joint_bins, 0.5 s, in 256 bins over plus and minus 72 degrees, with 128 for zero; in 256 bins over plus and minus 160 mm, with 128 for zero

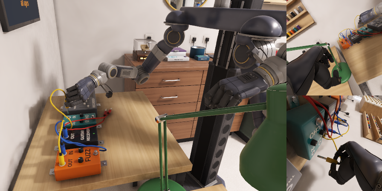R joints 45 38 -65 90 32 -33 -73, 659 -162 116, 89 -26 -37, 28 96 0, 2, tips 18 34 106, 19 57 108, 7 45 62, -10 43 56, -22 42 51. L joints 80 35 -23 135 81 -113 0, 325 280 221, 20 -24 -95, -93 25 -26, 14, tips 17 -26 106, 17 -68 108, 6 -43 74, -10 -40 66, -21 -39 59. Torso joints 534. Base. Camera 760 566 475, -50 -76 -42, -85 53 6

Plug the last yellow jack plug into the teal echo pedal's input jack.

128 128 128 128 127 128 128 0 128 128 128 128 128 128 128 128 128 128 128 128 128 128 128 128 128 128 128 128 128 128 38 128 128 128 128 128 128 128 128 128 128 128 128 128 128 128 128 128 128 128
